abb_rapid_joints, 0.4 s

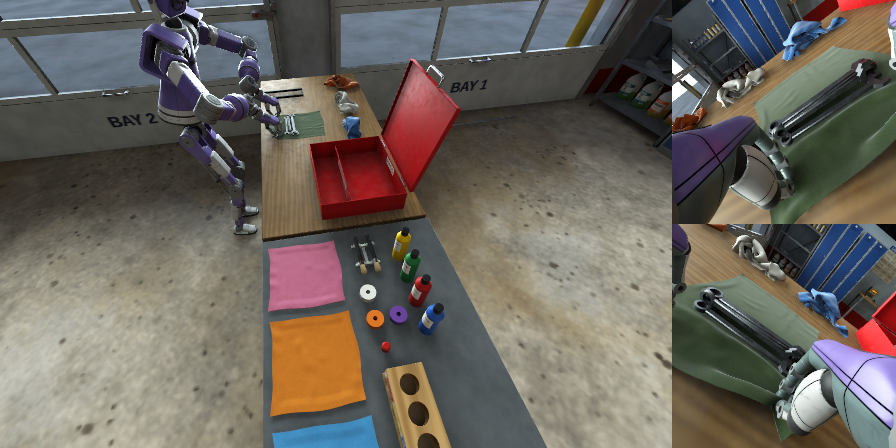R joints 69 55 -99 121 11 -63 88, 391 -159 874, 3 1 -100, 100 7 3, 0, tips 15 46 120, 20 57 124, 4 55 123, -12 55 122. L joints 74 29 -106 115 15 -84 105, 384 34 874, 3 0 -100, -100 -6 -3, 0, tips 16 -42 123, 21 -55 124, 4 -56 124, -13 -56 121. Torso joints 519. Base. Camera 578 -1569 1734, 6 64 -76, 99 -12 -2
T_ROB_R: MoveAbsJ [68.6,55.1,-98.9,121.2,11.0,-62.7,87.7], vmax, fine, tool0;
T_ROB_R: g_MoveTo 0.0;
T_ROB_R: Set_thumb [14.9,45.9,119.7];
T_ROB_R: Set_index [20.1,57.4,124.4];
T_ROB_R: Set_middle [3.8,55.3,123.3];
T_ROB_R: Set_ring [-12.3,55.2,121.7];
T_ROB_L: MoveAbsJ [74.1,28.8,-105.7,115.3,15.4,-84.4,104.8], vmax, fine, tool0;
T_ROB_L: g_MoveTo 0.0;
T_ROB_L: Set_thumb [15.6,-42.1,122.5];
T_ROB_L: Set_index [20.7,-55.2,123.9];
T_ROB_L: Set_middle [4.3,-56.2,124.3];
T_ROB_L: Set_ring [-12.8,-56.4,121.4];
Set_torso [518.7];
Set_base [0.0,0.0,0.0];

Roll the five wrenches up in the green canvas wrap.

T_ROB_R: MoveAbsJ [68.8,54.8,-98.8,120.3,11.6,-62.4,87.4], vmax, fine, tool0;
T_ROB_R: Set_thumb [19.0,66.9,109.7];
T_ROB_R: Set_index [20.1,39.4,117.3];
T_ROB_R: Set_middle [5.0,48.3,120.4];
T_ROB_R: Set_ring [-12.3,53.1,121.7];
T_ROB_L: MoveAbsJ [74.1,28.8,-105.5,114.4,15.6,-83.7,104.4], vmax, fine, tool0;
T_ROB_L: Set_thumb [19.5,-70.5,107.7];
T_ROB_L: Set_index [19.7,-40.6,117.5];
T_ROB_L: Set_middle [4.3,-50.2,121.3];
T_ROB_L: Set_ring [-12.8,-55.2,121.4];
